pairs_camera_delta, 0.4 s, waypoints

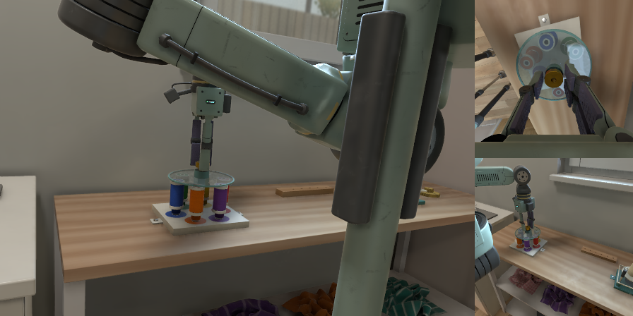R -72 3 777, -9 98 18, -24 -20 95, 34. Base. Camera 280, 9 -98 -18

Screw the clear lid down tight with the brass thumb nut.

position x=+0 y=+0 z=+0 rotation rx=+2.6 ry=-29.9 rz=-5.5 | base forward=+0 left=+0 turn_left=+0.0
